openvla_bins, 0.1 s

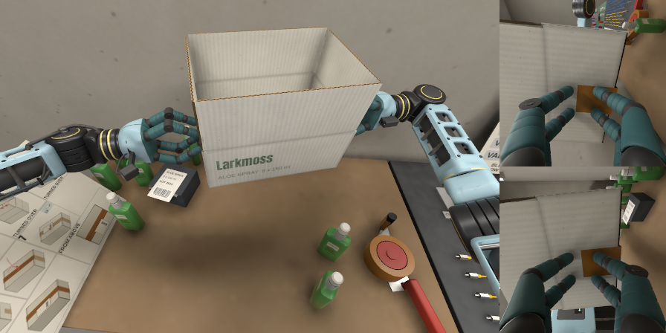R 185 -111 498, -98 16 -13, 1 66 75, 26, tips 18 -20 130, 19 22 131, -19 21 131, -19 -18 130. L -114 -62 458, 98 -14 16, -3 66 75, 26, tips 18 22 131, 19 -21 131, -19 -20 130, -19 20 130. Base. Head 0 49. Camera 647, 0 -66 -75

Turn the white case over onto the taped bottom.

134 139 139 131 143 121 62 128 128 128 128 128 128 128 128 128 128 128 128 131 134 143 126 119 142 58 128 128 128 128 128 128 128 128 128 128 128 128 128 128 128 128 128
